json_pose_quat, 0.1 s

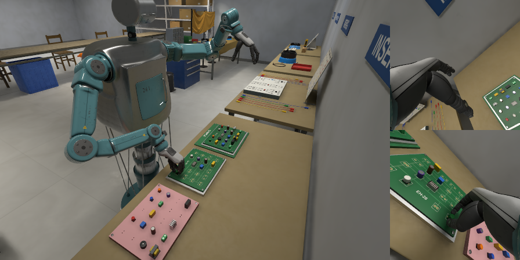R 359 -154 23, 4 1 -100, 100 1 4, 7, tips 15 31 124, 16 61 125, 7 45 63. L 471 349 449, 0 0 -100, -100 0 0, 96, tips 15 12 123, 21 -106 124, 4 -106 125. Base. Camera 754 -714 682, -40 75 -53, 88 48 1
{"right": {"position": [0.359, -0.154, 0.023], "rotation": [0.010, 0.704, 0.710, 0.016], "gripper": 0.007, "thumb": [0.015, 0.031, 0.124], "index": [0.016, 0.061, 0.125], "middle": [0.007, 0.045, 0.063]}, "left": {"position": [0.471, 0.349, 0.449], "rotation": [0.001, -0.707, 0.707, -0.001], "gripper": 0.096, "thumb": [0.015, 0.012, 0.123], "index": [0.021, -0.106, 0.124], "middle": [0.004, -0.106, 0.125]}, "base": [0.000, 0.000, 0.000]}

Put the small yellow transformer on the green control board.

{"right": {"position": [0.359, -0.154, 0.027], "gripper": 0.018, "thumb": [0.015, 0.024, 0.124], "index": [0.015, 0.069, 0.125], "middle": [0.007, 0.044, 0.068]}, "left": {"position": [0.471, 0.349, 0.448], "rotation": [0.002, -0.707, 0.707, -0.002]}}
